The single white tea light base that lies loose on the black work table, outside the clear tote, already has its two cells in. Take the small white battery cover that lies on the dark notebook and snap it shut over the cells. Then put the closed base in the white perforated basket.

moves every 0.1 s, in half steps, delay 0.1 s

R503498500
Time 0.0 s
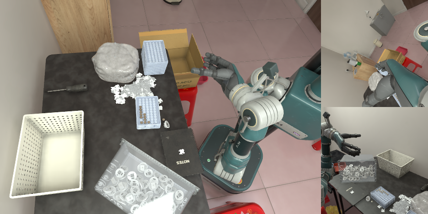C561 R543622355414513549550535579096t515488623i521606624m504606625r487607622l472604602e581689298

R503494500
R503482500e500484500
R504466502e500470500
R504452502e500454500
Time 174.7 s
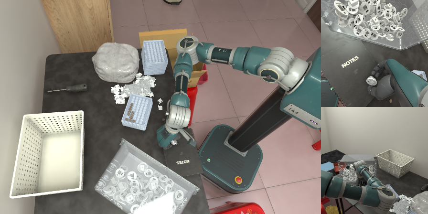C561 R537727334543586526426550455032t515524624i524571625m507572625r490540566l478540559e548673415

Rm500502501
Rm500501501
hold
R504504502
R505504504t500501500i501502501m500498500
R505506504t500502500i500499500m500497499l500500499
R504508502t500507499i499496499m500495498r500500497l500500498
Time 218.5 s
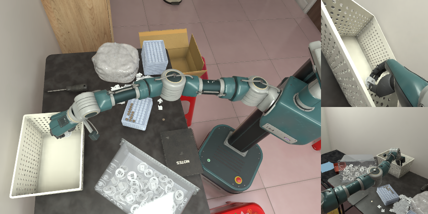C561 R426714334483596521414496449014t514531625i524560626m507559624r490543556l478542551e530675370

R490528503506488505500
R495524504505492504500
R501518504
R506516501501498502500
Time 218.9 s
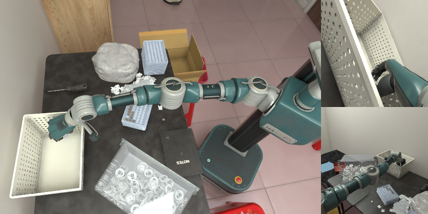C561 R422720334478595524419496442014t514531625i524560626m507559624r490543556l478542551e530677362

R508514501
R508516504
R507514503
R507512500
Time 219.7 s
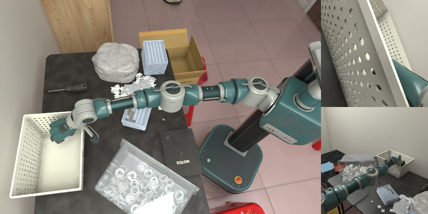C561 R422726334478594524419496441014t514531625i524560626m507559624r490543556l478542551e530680362

hold
Rt503517494i498491496m499496498r500499501l500500501
Rt502506498i499500499m499504500r500500503l500500503
Rt501494499i500509499m500512501r500496506l500499505
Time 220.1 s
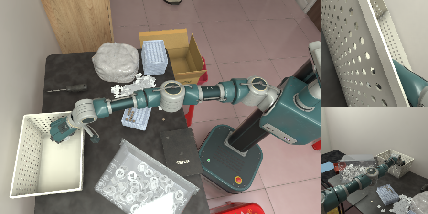C561 R422726334478594524419496441014t514531625i524560626m507559624r490543556l478542551e530680361

Rt501489500i501512500m500514501r500498505l501498504
Rt501487501i500512500m500511501r500499503l501499503
Rt500493500i499506500m500505500r500500502
Rt500498500r500500502l500500502
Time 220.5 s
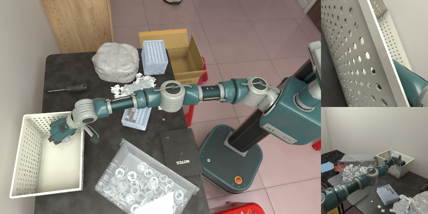C561 R422726334478594524419496441035t515522624i525572626m506572625r490541562l478540556e530680361

Rr500500502
R508488501r500500502l500500502
R510470500r500500502
R513452501r500500502
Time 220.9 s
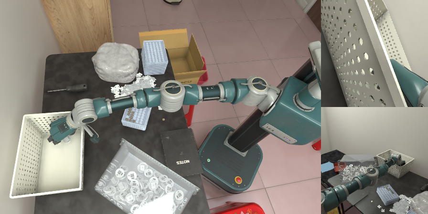C561 R422725334478594524419496441038t515520624i523574625m506573625r490541564l478540558e530680361

R514440499498502501500l501499501
R516436501494508502500
R517434500487514502500
R518434501482522503500
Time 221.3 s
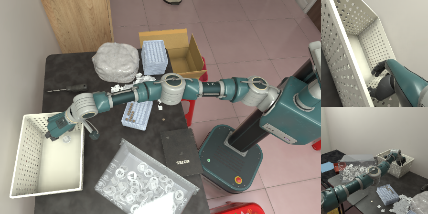C561 R423713334478595522418494444038t515520624i523574625m506574625r490540566l479539559e530676367

R520436500481526504500
R520436500479528505500e501478536
R523438501479528505500
R526440501478528504500
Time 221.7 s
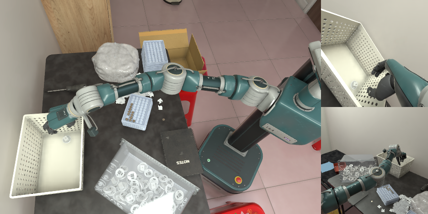C561 R426701334478597513409485461038t515520624i523574625m506574625r490540566l479539559e530672377

R528442502478528504500
R528446502478528504500
R527452500481526504500
R523460501485520503500
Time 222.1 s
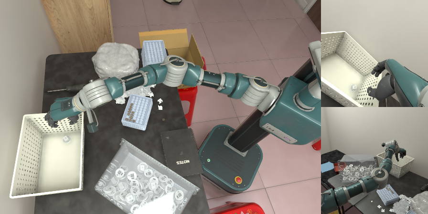C561 R431690334477597503404478483038t515520624i523574625m506574625r490540566l479539559e531670384

R517472500490514503500
R511482502493510500500
hold
hold
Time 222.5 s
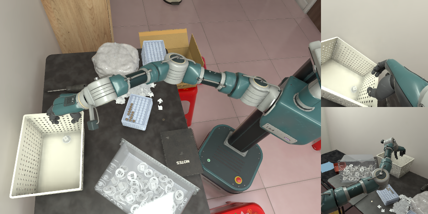C561 R434685334476597498403476494038t515520624i523574625m506574625r490540566l479539559e531669387

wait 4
R501498502
hold
hold
hold
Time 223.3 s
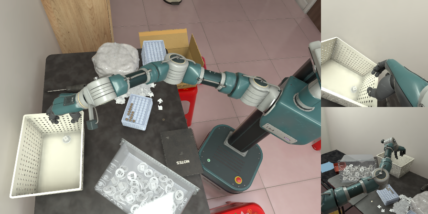C561 R433685334476597498403476494038t515520624i523574625m506574625r490540566l479539559e531669386

R519500513500502503500
R538502529500502507500
R559502551500504510500
R573506560499506508500
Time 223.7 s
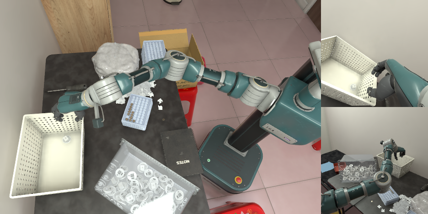C561 R438685337473596499404473495038t515520624i523574625m506574625r490540566l479539559e532670392

R580516566499508506500
R575530566500508500500
R563546563500510493500
R552560558499510486500
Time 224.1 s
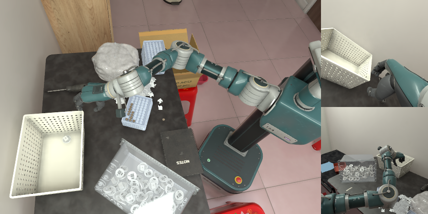C561 R453689351470595500405470500038t515520624i523574625m506574625r490540566l479539559e539676411

R543572553500508480500
R535578549499508478500
R529578540499506478500e520514528
R523574532499506481500e517512520
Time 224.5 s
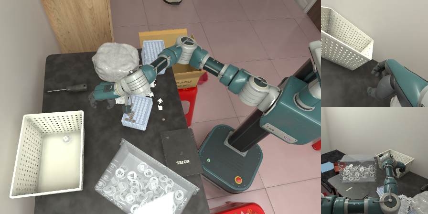C561 R461704361482598501402482507038t515520624i523574625m506574625r490540566l479539559e545679422

R518570521499504486500e512508513
R515566514499504488500e509504509
R514566505500502490500e505502504
R511564502499502491500e503502500
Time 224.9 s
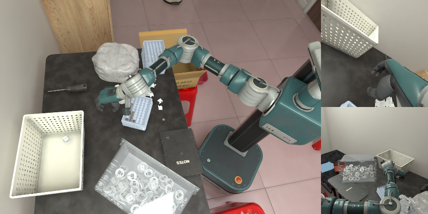C561 R464719365492600501401492509038t515520624i523574625m506574625r490540566l479539559e548681425

R512554499498502494500e503500500
R514542499499502496500e501500502
R525522497e504500505
R531508495e509504509
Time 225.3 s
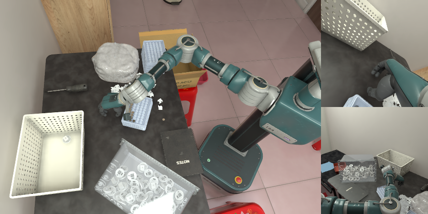C561 R467730365496600500401496511038t515520624i523574625m506574625r490540566l479539559e548681426

R533500494500498500500
R529498492500496500500
R529498492500494500500
R529498492500492500500
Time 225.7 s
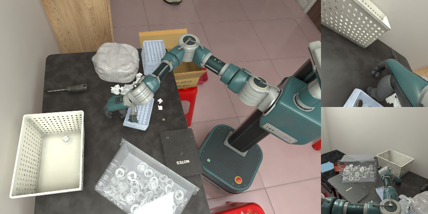C561 R473730363496600500400496509038t515520624i523574625m506574625r490540566l479539559e550682428

R529498492
R529498492499494498500
R529498492500494500500
R527498493500492500500
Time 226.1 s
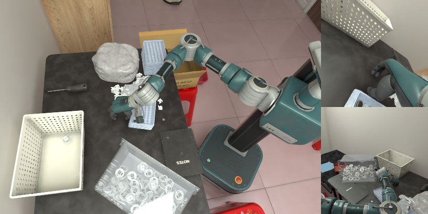C561 R478730362497600500400497505038t515520624i523574625m506574625r490540566l479539559e551682430

R527498493500494500500
R525498494500494500500
R516500495
hold
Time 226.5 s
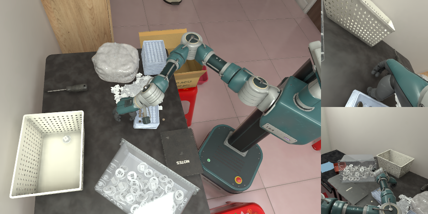C561 R483730360496600500400496500038t515520624i523574625m506574625r490540566l479539559e553682432

hold
hold
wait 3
R492488499
R483478497
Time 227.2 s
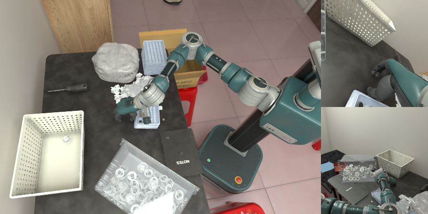C561 R483730360496600500400496500038t515520624i523574625m506574625r490540566l479539559e553682432

R483460497501500504500
R490444497500498510500t500497500i500503500m500503500
R496424498499498516500t500492500i500508500m500508500
R499412496498496521500t500489500i500510500m500510500e505508504
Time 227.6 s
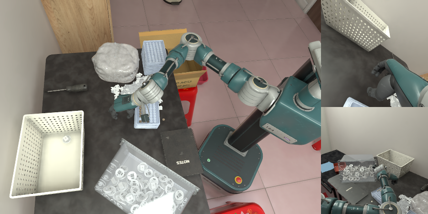C561 R479721360492600500400492499041t515519624i523575625m506575625r490540566l479539559e552682431

R506404488498494528500m500508500e504510502
R511400482499494533500
R514400478499494536500
R515402477499492536500
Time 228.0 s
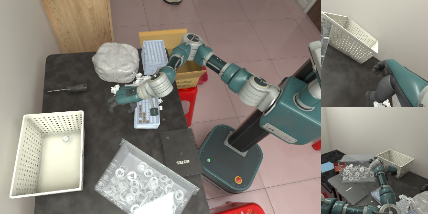C561 R480702357473596498404473496059t515509625i523584625m506584625r490540566l479539559e553683431

R515410477497492534500
R515420479497494530500
R511438485499496523500
R507456490499498516500
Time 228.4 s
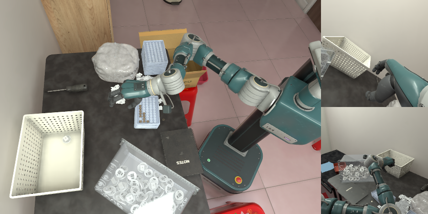C561 R481684353452588495413452492060t515509624i523584625m506584625r490540566l479539559e553683431

R504478495499498508500
hold
R503498500
hold
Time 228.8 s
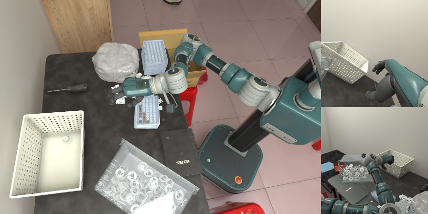C561 R482680352448585494415447492060t515509624i523584625m506584625r490540566l479539559e552682431

hold
hold
hold
hold
